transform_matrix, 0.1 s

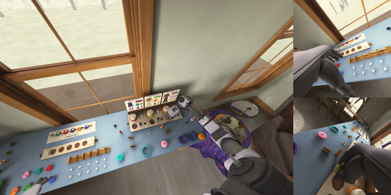R 384 -443 90, 0 1 -100, 19 98 1, 19, tips 15 29 124, 22 63 126, 5 63 126, -12 43 56, -28 40 51. L 430 400 239, 0 0 -100, -100 0 0, 96, tips 15 12 123, 26 -105 124, 5 -106 125, -16 -106 122, -40 -102 103. Base. Camera 219 -43 908, 47 -35 -81, -59 -81 0
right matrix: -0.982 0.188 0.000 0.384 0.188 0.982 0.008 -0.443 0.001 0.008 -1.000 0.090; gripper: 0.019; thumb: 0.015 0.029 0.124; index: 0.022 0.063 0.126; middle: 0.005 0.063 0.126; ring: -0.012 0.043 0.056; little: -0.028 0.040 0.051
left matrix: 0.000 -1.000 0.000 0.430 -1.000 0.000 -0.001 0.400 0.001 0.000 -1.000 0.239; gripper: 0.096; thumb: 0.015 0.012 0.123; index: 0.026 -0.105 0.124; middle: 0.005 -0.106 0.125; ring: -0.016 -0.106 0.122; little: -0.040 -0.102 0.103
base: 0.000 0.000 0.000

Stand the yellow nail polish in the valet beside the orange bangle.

right matrix: -0.982 0.187 0.000 0.396 0.187 0.982 0.001 -0.494 0.000 0.001 -1.000 0.074; gripper: 0.004; thumb: 0.016 0.041 0.121; index: 0.022 0.057 0.124; middle: 0.005 0.057 0.123; ring: -0.012 0.042 0.056; little: -0.027 0.040 0.051
